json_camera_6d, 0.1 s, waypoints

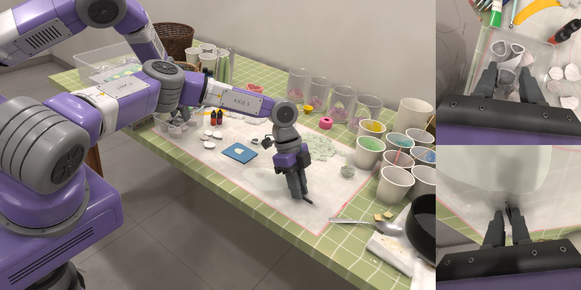R 216 124 910, 27 92 28, 69 -38 61, 17. L -124 -101 1140, 15 48 86, 86 37 -36, 40. Camera 629, 5 -82 -57
{"right": {"position": [0.216, 0.124, 0.910], "rotation": [-0.670, -0.029, 0.742, 0.692, -0.385, 0.611], "gripper": 0.017}, "left": {"position": [-0.124, -0.101, 1.140], "rotation": [0.494, -0.792, 0.358, 0.856, 0.373, -0.358], "gripper": 0.040}}

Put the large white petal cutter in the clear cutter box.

{"right": {"position": [0.216, 0.120, 0.907], "rotation": [-0.673, -0.040, 0.739, 0.692, -0.386, 0.610], "gripper": 0.017}, "left": {"position": [-0.124, -0.104, 1.136], "rotation": [0.503, -0.787, 0.356, 0.850, 0.377, -0.367], "gripper": 0.040}}
